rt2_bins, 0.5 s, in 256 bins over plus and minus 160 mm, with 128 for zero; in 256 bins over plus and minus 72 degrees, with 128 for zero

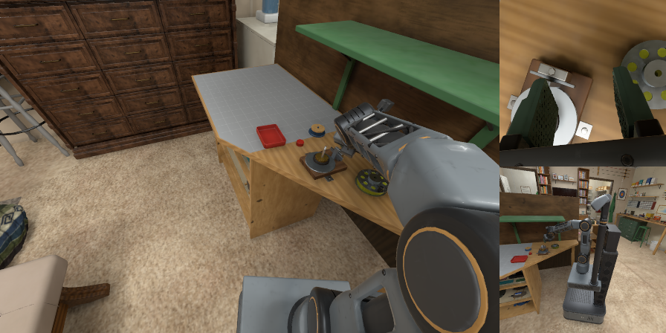R 478 -122 123, 52 -43 -74, -64 -77 1, 51. Base. Camera 20 170 504, 68 3 -73, 5 -100 0

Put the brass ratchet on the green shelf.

0 151 178 127 127 127 136 116 128 128 128
